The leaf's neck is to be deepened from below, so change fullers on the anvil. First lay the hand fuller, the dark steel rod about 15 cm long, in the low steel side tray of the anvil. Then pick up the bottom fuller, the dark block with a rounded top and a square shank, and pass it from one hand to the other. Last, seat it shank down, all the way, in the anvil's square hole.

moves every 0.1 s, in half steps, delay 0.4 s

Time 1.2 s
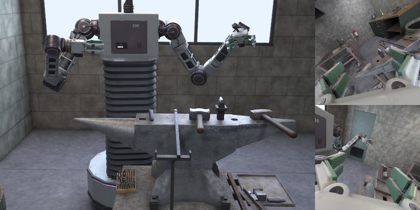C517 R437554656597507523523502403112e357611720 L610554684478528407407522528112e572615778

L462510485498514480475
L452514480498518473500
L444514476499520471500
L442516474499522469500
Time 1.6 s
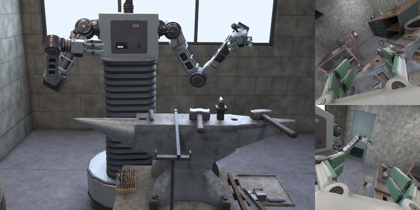C517 R437554656597507523523502403112e357611720 L607555683476530407409526532065e570616775

L442516474498524467500
L442518474499524469500
L442518474499522469500
L442518476499522469500
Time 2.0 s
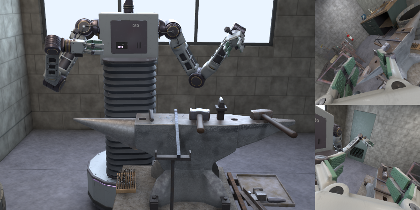C517 R437554656597507523523502403112e357611720 L596559677470534411421544543062e569616776

L442516476498522467500
L442516474498522467500
L443518474499522469500
L444518476501524468500
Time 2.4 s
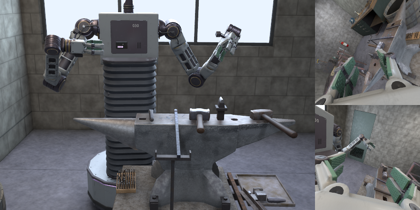C517 R437554656597507523523502403112e357611720 L585564671465541416441561554062e570616776

L442516476501524468500
L442516476499522469500
L444516476497522470500
L443516474498522467500
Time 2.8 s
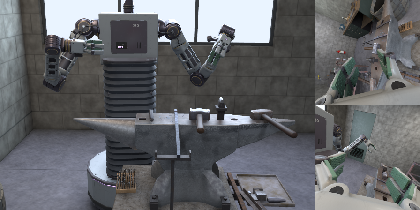C517 R437554656597507523523502403112e357611720 L573568666462549421467572561062e574613776

L443516474498522467500
L444516476499522469500
L444518476499522469500
L444518476499522469500
